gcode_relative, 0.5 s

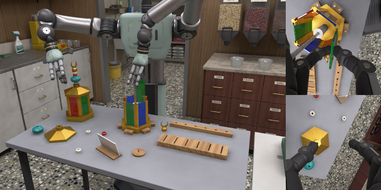R 520 -359 1135, 26 35 -90, 91 22 35, 53, tips 0 -36 145, 23 103 129, 0 35 147, -23 103 129. L 347 -19 1082, 8 -13 -99, -94 31 -12, 0, tips 0 7 144, 23 -85 143, 0 -8 146, -23 -78 145. Base. Camera 1613 141 1489, -93 -10 -36, -10 99 -2

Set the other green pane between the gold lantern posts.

T1 G91 G1 X0.3 Y-0.1 Z-0.2 A0.0 B0.0 C0.0 S53.3
T2 G91 G1 X0.8 Y0.5 Z-74.1 A0.0 B0.0 C0.0 S0.6
